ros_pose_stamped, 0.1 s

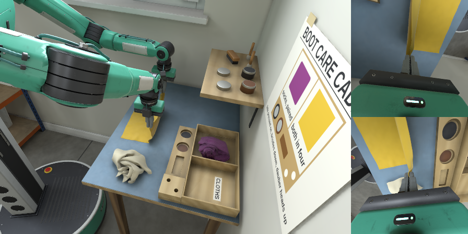R 596 -63 122, 0 -1 -100, 95 -32 1, 2. L 674 182 128, -1 1 -100, -95 32 1, 2. Base. Camera 576 -695 731, 15 73 -66, 99 -14 7
right_pose: {position: {x: 0.5964, y: -0.0628, z: 0.1216}, orientation: {x: 0.813, y: 0.582, z: -0.001, w: 0.005}}
right_gripper: {position: 0.0019}
left_pose: {position: {x: 0.6741, y: 0.1821, z: 0.1282}, orientation: {x: 0.581, y: -0.814, z: -0.007, w: 0.002}}
left_gripper: {position: 0.0023}
base: {forward: 0.0000, left: 0.0000, turn_left: 0.000}

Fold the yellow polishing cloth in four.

right_pose: {position: {x: 0.5992, y: -0.0639, z: 0.1208}, orientation: {x: 0.813, y: 0.582, z: 0.000, w: 0.006}}
left_pose: {position: {x: 0.6772, y: 0.1810, z: 0.1272}, orientation: {x: 0.581, y: -0.814, z: -0.005, w: 0.000}}
left_gripper: {position: 0.0000}
base: {forward: -0.0002, left: -0.0001, turn_left: 0.000}
